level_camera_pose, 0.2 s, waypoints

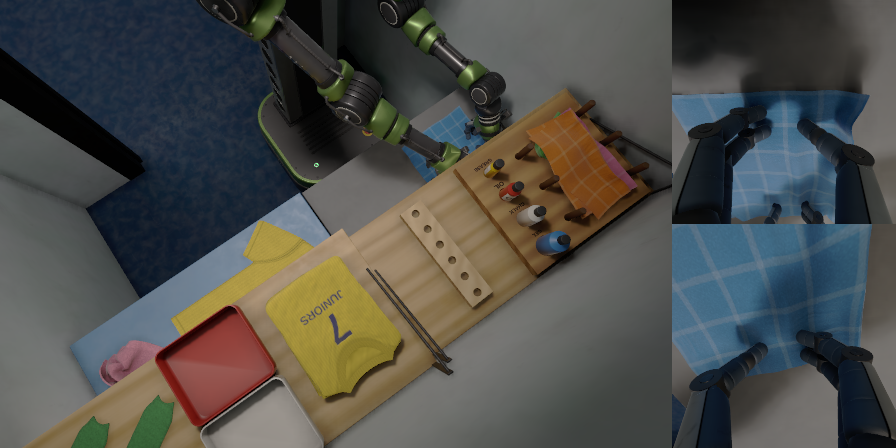R 304 1379 434, 0 100 0, 44 -1 -90, 33, tips 0 -27 146, 12 22 147, -12 25 147. L 442 1379 535, 0 100 1, 44 1 -90, 30, tips 0 23 146, 12 -27 147, -12 -21 146. Base. Camera 1376, 0 98 19, 100 0 0
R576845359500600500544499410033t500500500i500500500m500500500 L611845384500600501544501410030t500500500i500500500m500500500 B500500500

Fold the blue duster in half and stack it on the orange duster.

R576846359500600499544499410032t500499500i500496500m500499500 L610846384499600502544502410011t500493500m500508500
